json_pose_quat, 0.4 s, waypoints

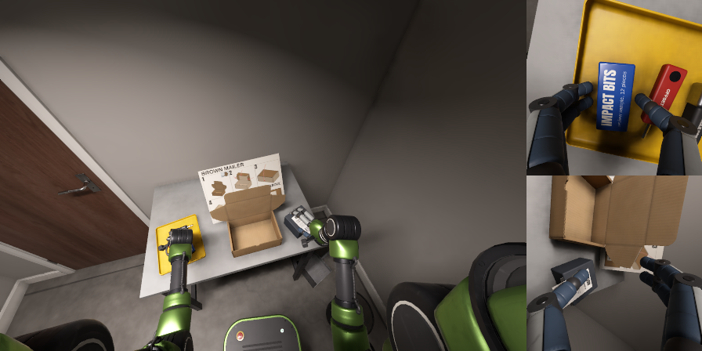R 458 -182 246, 70 44 -56, 47 30 83, 72, tips 0 -45 146, 12 44 146, -12 44 146. L 467 343 22, -12 17 -98, 89 46 -3, 58, tips 0 38 145, 12 -37 146, -12 -37 146. Base. Camera 109 -8 941, 66 -6 -75, -10 -100 0
{"right": {"position": [0.458, -0.182, 0.246], "rotation": [0.229, 0.426, 0.772, 0.412], "gripper": 0.072, "thumb": [0.000, -0.045, 0.146], "index": [0.012, 0.044, 0.146], "middle": [-0.012, 0.044, 0.146]}, "left": {"position": [0.467, 0.343, 0.022], "rotation": [0.097, -0.519, -0.848, -0.040], "gripper": 0.058, "thumb": [0.000, 0.038, 0.145], "index": [0.012, -0.037, 0.146], "middle": [-0.012, -0.037, 0.146]}, "base": [0.000, 0.000, 0.000]}

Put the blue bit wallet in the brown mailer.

{"right": {"rotation": [0.229, 0.426, 0.772, 0.411], "thumb": [0.000, -0.046, 0.146]}, "left": {"position": [0.466, 0.342, 0.020], "rotation": [0.099, -0.516, -0.850, -0.039], "gripper": 0.046, "thumb": [0.000, 0.030, 0.144], "index": [0.012, -0.031, 0.146], "middle": [-0.012, -0.031, 0.146]}}
